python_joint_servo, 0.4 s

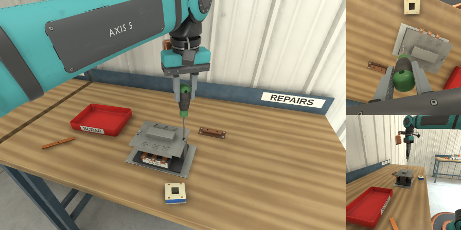R joints 19 -6 89 0 96 -53, 561 -171 266, 1 0 -100, -55 83 -1, 31. Base. Camera 146 -290 515, 76 28 -59, 34 -94 -2
arm.servo_j([0.330, -0.101, 1.561, 0.001, 1.672, -0.917])
arm.gripper.move(0.031)
base.move(0.000, 0.000, 0.000)

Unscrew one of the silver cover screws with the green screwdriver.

arm.servo_j([0.331, -0.094, 1.556, 0.002, 1.677, -1.897])
arm.gripper.move(0.023)
